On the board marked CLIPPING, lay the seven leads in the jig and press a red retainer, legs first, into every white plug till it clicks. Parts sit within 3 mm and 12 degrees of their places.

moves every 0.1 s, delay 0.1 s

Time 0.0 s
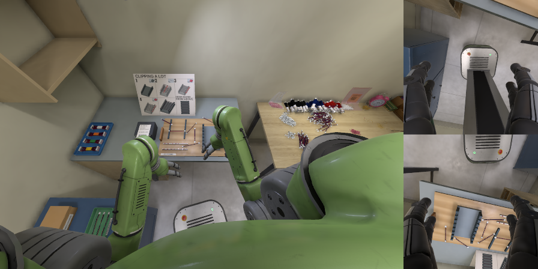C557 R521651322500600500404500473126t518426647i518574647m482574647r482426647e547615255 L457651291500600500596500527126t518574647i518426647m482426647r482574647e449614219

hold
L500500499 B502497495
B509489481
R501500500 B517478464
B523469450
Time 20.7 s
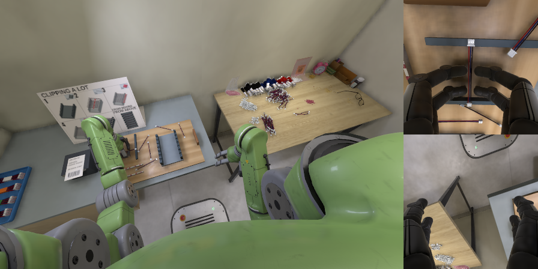C557 R537651309500600510400500502126t518421644i518578644m482578644r482422644e550621234 L393675330500600500468500595006t518510631i518488631m482488631r482512631e432625264

L501498499t500496500i500505500m500505500r500495500
L502492499t500499500i500503500m500503500r500497500
L506485498t500499498i500504497m500503498r500497498
L518482497t500498497i500505496m500505496r500495496
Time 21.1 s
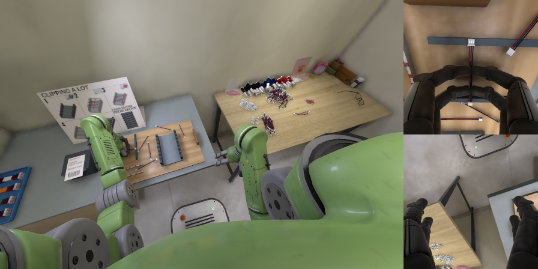C557 R537651308500600510400500502126t518421644i518578644m482578644r482422644e550621234 L394673330500600500468500595000t518507632i518492632m482492632r482508632e432624264

L531482495
L542485492
L549489491
L552491491
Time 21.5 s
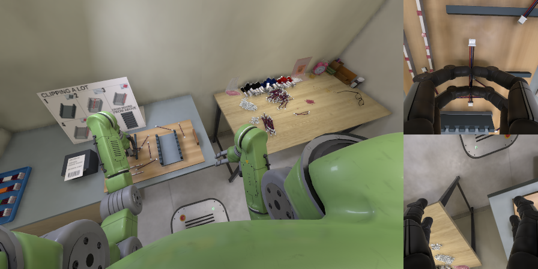C557 R537651308500600510400500502126t518421644i518578644m482578644r482422644e550621234 L408666327500600501468499595000t518508631i518492630m482492630r482508631e437623260

L553493491
L553496491
L553499491e514499484
L553501491e513499486
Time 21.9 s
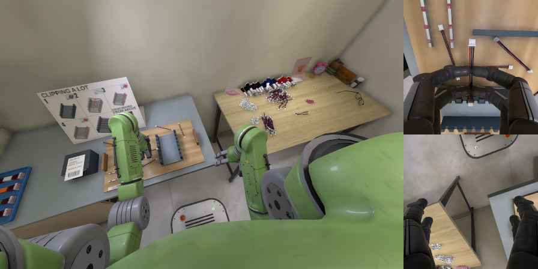C557 R537651309500600510400500502126t518421644i518578644m482578644r482422644e550621234 L430664324499600501468499595000t518508631i518492630m482492630r482508631e445624253

L552502491e511502488
L548503491
L542502492
L531502494
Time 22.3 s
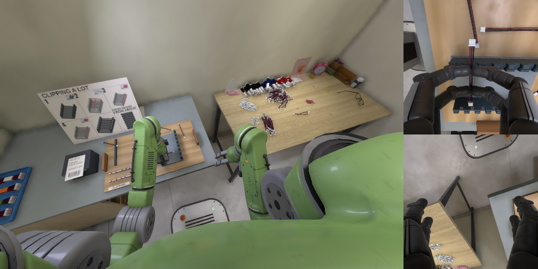C557 R537652309500600510400500502126t518421644i518578644m482578644r482422644e550622234 L452665321499600501468499595000t518508631i518492630m482492630r482508631e450625247

L521501496
L511500498
L504500499500500500500
hold
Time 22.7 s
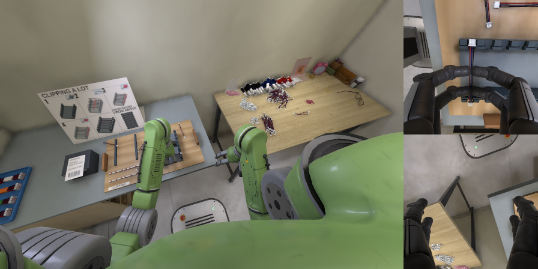C557 R537652309500600510400500502126t518421644i518578644m482578644r482422644e550622234 L460666320500600500468500595000t518508631i518492630m482492630r482508631e452626246

hold
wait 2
L499500500
hold
hold
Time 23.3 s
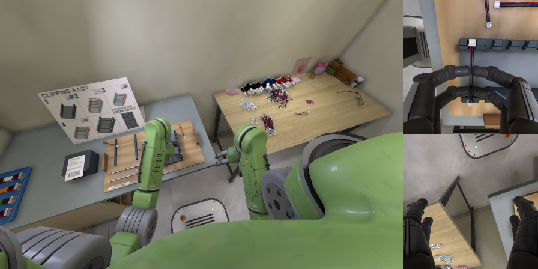C557 R537652309500600510400500502126t518421644i518578644m482578644r482422644e550622234 L460666320500600500468500595000t518508631i518492630m482492630r482508631e452626247

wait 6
Li500504498m500504498
hold
hold
hold
hold
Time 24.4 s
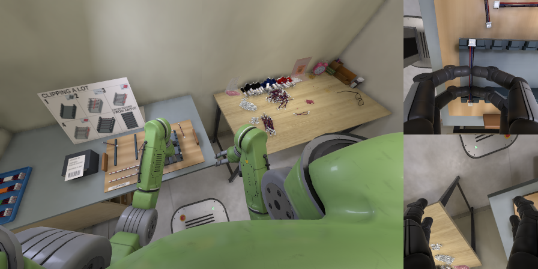C557 R537652309500600510400500502126t518421644i518578644m482578644r482422644e550622234 L460666320500600500468500595000t518508631i518492630m482492630r482508631e452626247

L499500499
L499502498500501500500
L500503498
L500504499
L500504499
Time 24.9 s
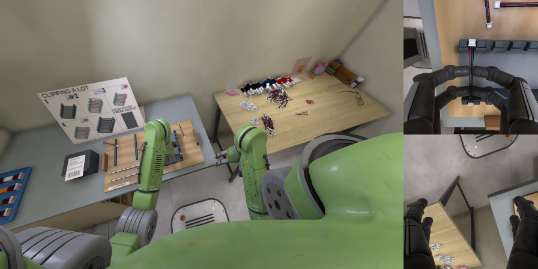C557 R537652309500600510400500502126t518421644i518578644m482578644r482422644e550622234 L459667319500600500469500595000t518508631i518492630m482492630r482508631e452627246

L500503499
hold
hold
hold
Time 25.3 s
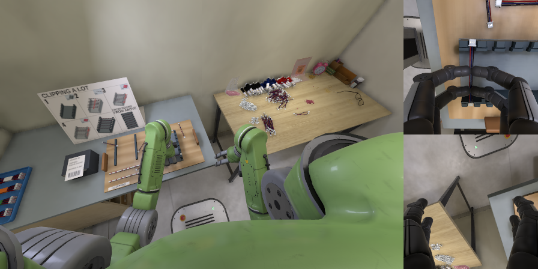C557 R537652309500600510400500502126t518421644i518578644m482578644r482422644e550622234 L459668319500600500469500595000t518508631i518492630m482493630r482508631e452627246

hold
hold
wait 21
Lm500503499r500494496
hold
